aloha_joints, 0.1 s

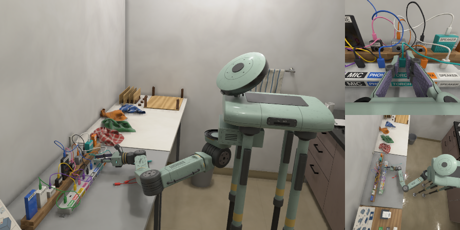R joints -43 80 102 117 7 -74 86, 872 -120 884, 99 0 -16, 0 -100 0, 16. Torso joints 618. Base. Camera 281 1556 1734, 10 -94 -31, -99 -12 4
[-0.756, 1.397, 1.777, 2.040, 0.114, -1.300, 1.507, 0.13, 0.618, 0.000, 0.000, 0.000]

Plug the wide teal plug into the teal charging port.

[-0.754, 1.380, 1.799, 2.024, 0.125, -1.290, 1.498, 0.00, 0.618, 0.000, 0.000, 0.000]
